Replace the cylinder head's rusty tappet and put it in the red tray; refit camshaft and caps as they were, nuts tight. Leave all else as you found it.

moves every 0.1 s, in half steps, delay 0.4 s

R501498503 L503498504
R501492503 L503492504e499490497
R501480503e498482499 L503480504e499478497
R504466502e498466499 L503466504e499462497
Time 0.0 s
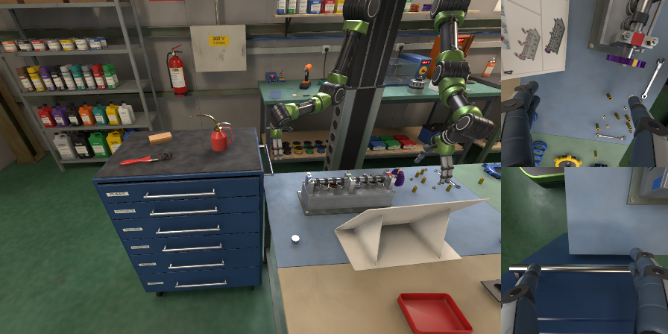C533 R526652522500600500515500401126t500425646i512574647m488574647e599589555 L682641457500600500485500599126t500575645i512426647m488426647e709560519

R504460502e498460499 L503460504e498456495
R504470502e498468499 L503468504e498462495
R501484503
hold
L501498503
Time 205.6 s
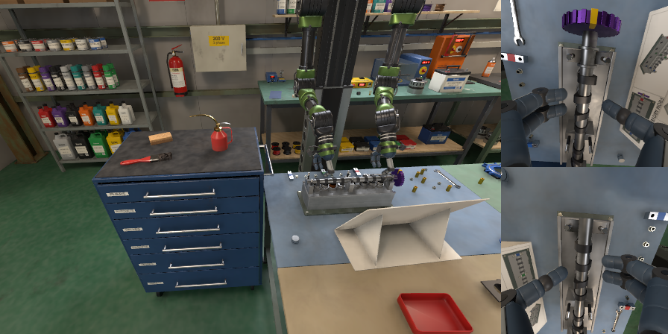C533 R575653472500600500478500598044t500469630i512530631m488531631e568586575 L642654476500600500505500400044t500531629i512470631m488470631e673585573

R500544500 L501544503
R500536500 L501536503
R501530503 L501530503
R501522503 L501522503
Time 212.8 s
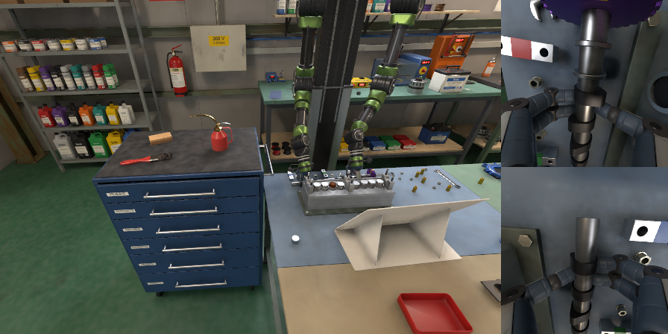C533 R566697507506600501478500598019t500481628i512521629m488515627e570586589 L632693510505600500506500400019t500518628i512482630m488482630e674586580

Rt500490500i500509500m500511502 Lt500510501i500489500m500489500
Rt500493501i500505501 Lt500508501i500492500m500492500
Rm500506502 Li500496501
Rt500499501 Lm500499500
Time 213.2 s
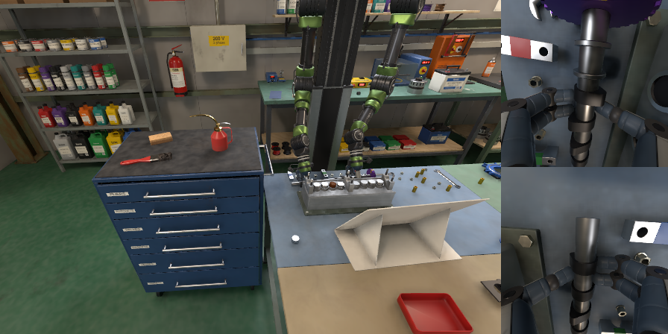C533 R566697507506600501478500598025t500478628i512523630m488518627e570586588 L632693510505600500506499400025t500521629i512479630m488479631e673586580

R501492503 L501484503
R501482503498498499500 L502460501
R499464502 L502436501
R499444502 L502422501
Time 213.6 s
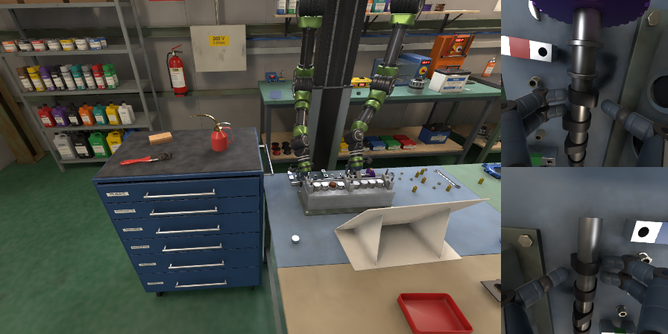C533 R566697507506600501478500598042t500470629i512531630m488528629e569586588 L632693510505600500506500400043t500531629i512470630m488470630e673586580

R501428503 L501414503
R504420502 L499412502
R510412498499498502500t500501500i500499500 L501420494
R519398494501496503500 L503432481499496502500
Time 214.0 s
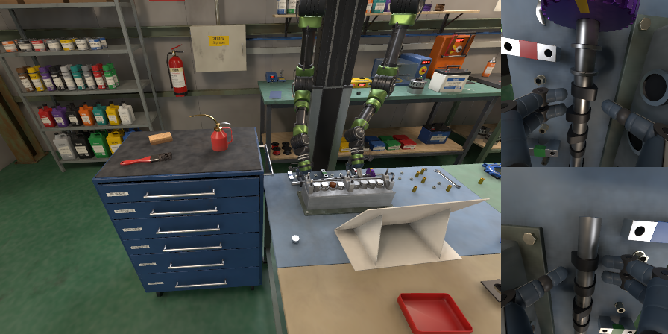C533 R566695506506600500477501597043t500469629i512530631m488529630e570586590 L632688510505600500506499400044t500531629i512470631m488469631e676586583

R526386489500492504500 L507432461494492503500
R533380486500490504500 L513418441490488506500
R542388473500488504500 L522400430486484509500
R552402453501488503500 L529388425485484510500
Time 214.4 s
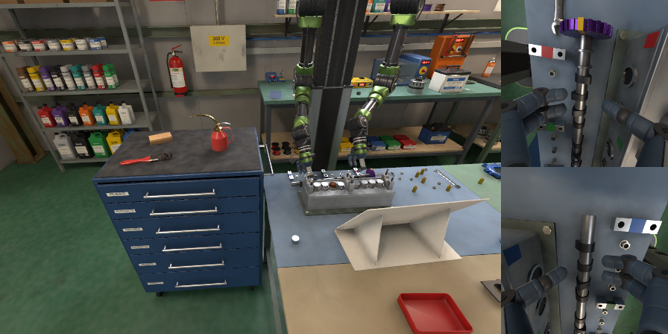C533 R566684507506600500477501597043t500469629i512530631m488529630e571584598 L632675510505600500506499400044t500531629i512470631m488470631e681586588

R559430427501490503500 L536384429484484509500
R563460409499490502500 L542384434485484508500
R563484395499492502500 L548384440483484507500
R563498391499492502500 L553382447483484507500
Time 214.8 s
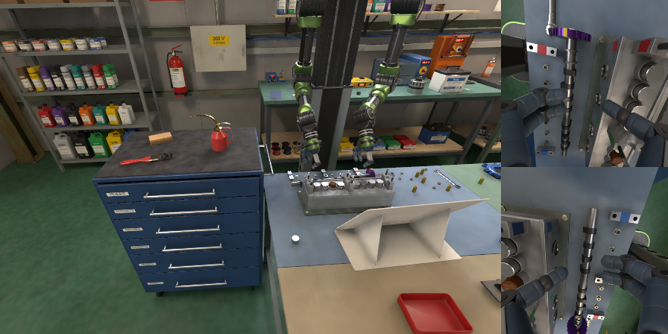C533 R571662504503600500472501596042t500470629i512529631m488529630e569583604 L634660501502600495512495401044t500531629i512470631m488470631e681586589

R557508399499494502500 L557380453484484505500
R548522419499494502500 L562380461484484505500
R532532449 L564380469482484504500
R516534475 L570380476482486504500
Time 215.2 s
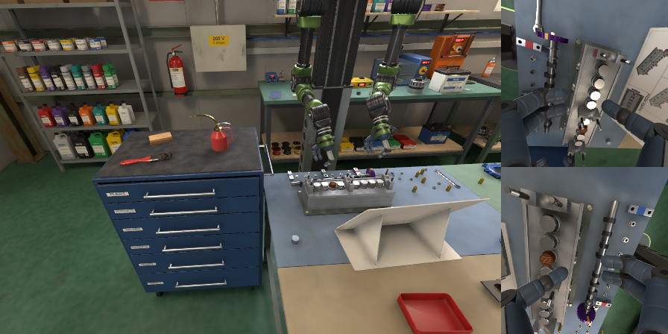C533 R581653490501600500466500594042t500470629i512529631m488529630e567586591 L640640489497599486522487403044t500531629i512470631m488470631e680586589

R506524494 L572380484482486504500
R500512500 L574380492483486502500
L575382500481486501500
L577382505481486501500
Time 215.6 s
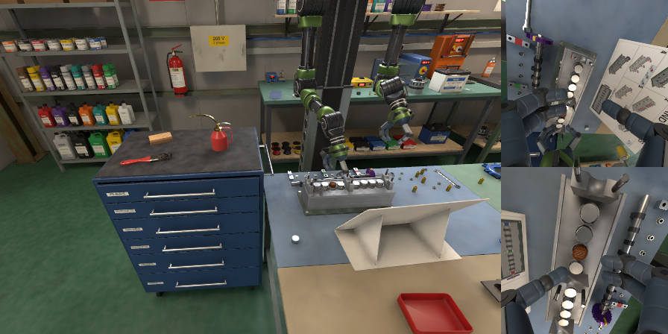C533 R590656474500600500463500593042t500470629i512529631m488529630e569586574 L651619481495597476532479408044t500531629i512470631m488470631e680586589

L570396510484486500500
L555416511487490500500
L537444511492492498500
L519470508
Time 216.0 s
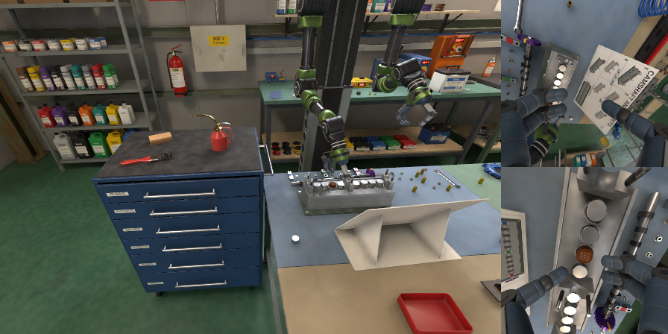C533 R591660473500600500462500593042t500470629i512529631m488529630e569586573 L663599478495594465540470413044t500531629i512470631m488470631e679586589

L507488504498498499500
hold
hold
hold
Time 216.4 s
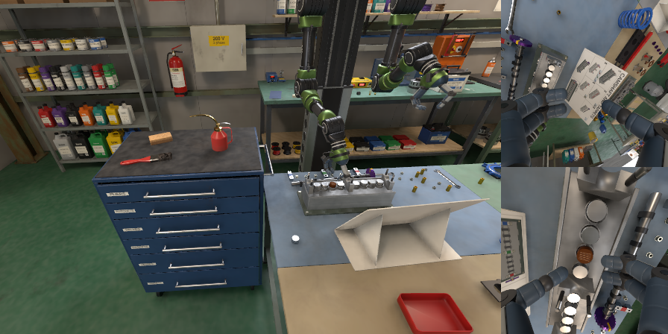C533 R591660473500600500462500593042t500470629i512529631m488529630e569586573 L673584479497591458545463418044t500531629i512470631m488470631e679586589

R501508503
R501520503
R501534503
R501544503
R499542502
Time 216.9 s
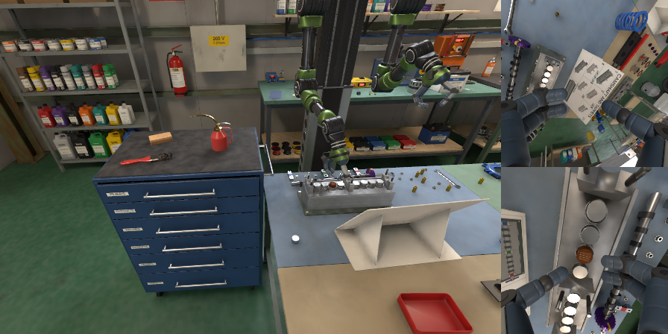C533 R590660473500600500463500593042t500470629i512529631m488529630e569586573 L675582479498590457546462420044t500531629i512470631m488470631e679586589

R500534500
R500526500
R501522503
R500520504
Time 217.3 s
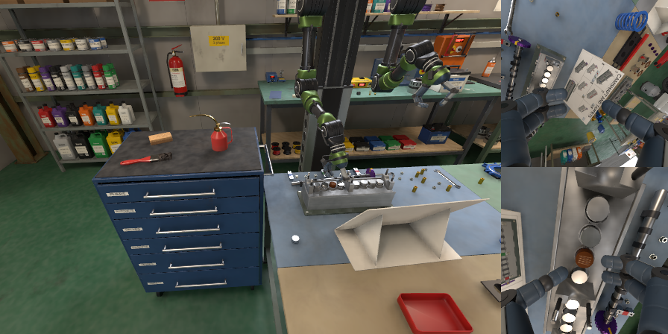C533 R591665473500600500463500593042t500470629i512529631m488529630e569586571 L675582479498590457546462419044t500531629i512470631m488470631e679586589

R501514503
R499508502
hold
hold
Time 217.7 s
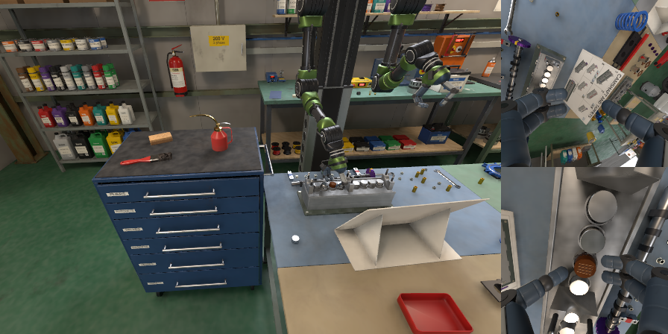C533 R591671473500600500462500593042t500470629i512529631m488529630e570586569 L675582479498590457546462419044t500531629i512470631m488470631e679586589

Rt500504500i500496500m500496500
Rt500505500i500495500
Rt500505500i500495500m500495500
Rt500505500i500495500m500495500
